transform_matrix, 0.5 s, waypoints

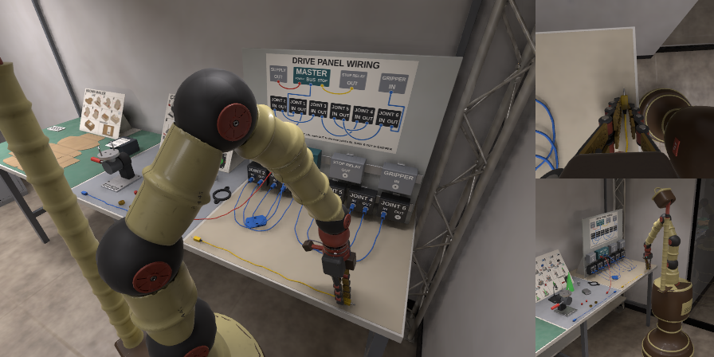R 429 -138 24, 5 -19 -98, -97 -24 0, 13. Base. Camera -60 -323 736, 62 58 -54, 67 -74 -3
matrix: 0.238 -0.970 0.049 0.429 -0.952 -0.243 -0.187 -0.138 0.193 -0.002 -0.981 0.024; gripper: 0.013
base: 0.000 0.000 0.000

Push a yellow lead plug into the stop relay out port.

matrix: 0.238 -0.970 0.050 0.431 -0.952 -0.243 -0.186 -0.135 0.193 -0.004 -0.981 0.039; gripper: 0.000
